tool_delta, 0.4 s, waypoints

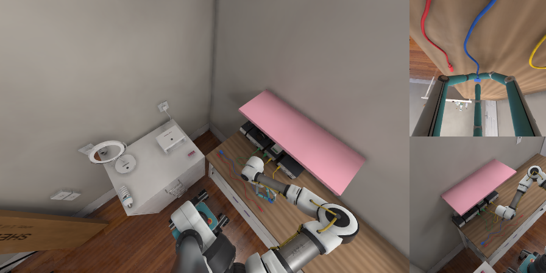R 404 961 60, 44 72 -54, 89 -29 35, 15, tips 0 -9 199, 7 4 199, -21 12 200. Base. Camera 1759, 0 88 47, 100 0 0

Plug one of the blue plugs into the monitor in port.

R509549488465516461485t500504499i495494498m500500500 B500500500
